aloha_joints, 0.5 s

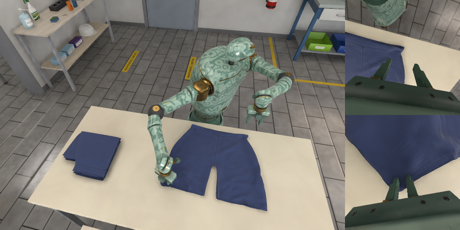R joints 99 101 -94 77 -115 96 -157, 332 -695 15, 0 0 -100, 97 24 0, 19. L joints 112 -7 -80 84 139 -126 85, 440 -106 156, 1 1 -100, 78 62 1, 59. Torso joints 194. Base. Camera 734 -952 1106, -52 41 -75, 64 77 -3
[1.953, -0.122, -1.390, 1.463, 2.434, -2.195, 1.476, 0.54, 1.731, 1.763, -1.647, 1.351, -2.012, 1.672, -2.740, 0.17, 0.194, 0.000, 0.000, 0.000]

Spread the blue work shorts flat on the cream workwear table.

[1.953, -0.124, -1.390, 1.461, 2.434, -2.195, 1.476, 0.54, 1.720, 1.750, -1.648, 1.289, -1.995, 1.663, -2.787, 0.17, 0.194, 0.000, 0.000, 0.000]
